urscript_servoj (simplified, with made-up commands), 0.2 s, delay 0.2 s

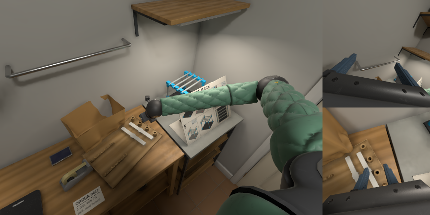R joints 64 50 -94 115 34 -62 68, 725 -170 116, 51 10 -85, 21 -98 1, 42. L joints 58 92 -43 143 34 -32 -109, 620 333 680, 91 -40 -7, -39 -92 6, 110. Torso joints 850. Base. Head -22 45. Camera 136 -28 812, 65 -26 -71, -37 -93 0
right: servoj([1.1170, 0.8667, -1.6375, 2.0072, 0.5907, -1.0752, 1.1836])
right: rq_move(159)
left: servoj([1.0129, 1.5986, -0.7471, 2.4974, 0.5984, -0.5522, -1.9093])
left: rq_move(0)
set_torso([0.850])
set_base([0.000, 0.000, 0.0000])
set_head([-0.3806, 0.7809])

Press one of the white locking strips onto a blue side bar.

right: servoj([1.0886, 0.7981, -1.7070, 2.0108, 0.5638, -0.9818, 1.0433])
left: servoj([1.0126, 1.5976, -0.7471, 2.4976, 0.5977, -0.5533, -1.9094])
set_base([0.000, 0.000, 0.0002])
set_head([-0.3788, 0.7801])
